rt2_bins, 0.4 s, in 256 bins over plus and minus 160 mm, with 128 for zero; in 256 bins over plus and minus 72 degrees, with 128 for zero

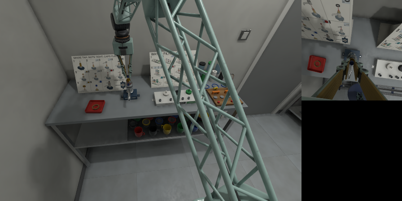R 897 283 214, 0 0 -100, 0 -100 0, 17. Camera 62 201 737, 72 -8 -69, -10 -99 0

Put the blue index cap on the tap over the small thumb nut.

0 128 128 115 128 128 128 255
